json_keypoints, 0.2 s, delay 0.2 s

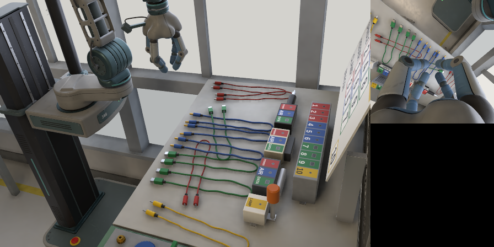R 464 -7 1120, 3 0 -100, 15 99 0, 28, tips 0 -24 158, 23 0 157, 0 23 157, -23 0 157. Base. Camera 953 -899 1634, -37 72 -59, 92 38 -12
{"arm": {"points": [460.8, -6.5, 1240.2, 460.4, -30.5, 1120.2, 467.5, 17.2, 1120.3], "thumb": [0.0, -23.9, 157.5], "index": [23.4, 0.0, 157.3], "middle": [0.0, 23.3, 157.3], "ring": [-23.4, 0.0, 157.2]}, "base": [0.0, 0.0, 0.000]}

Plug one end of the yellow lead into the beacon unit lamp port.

{"arm": {"points": [478.8, -94.0, 1191.9, 478.4, -120.0, 1072.3, 496.6, -74.9, 1072.3], "thumb": [0.0, -23.6, 157.6], "index": [23.5, 0.0, 157.8], "middle": [0.0, 23.5, 157.8], "ring": [-23.5, 0.0, 157.8]}, "base": [-0.1, 0.0, 0.000]}
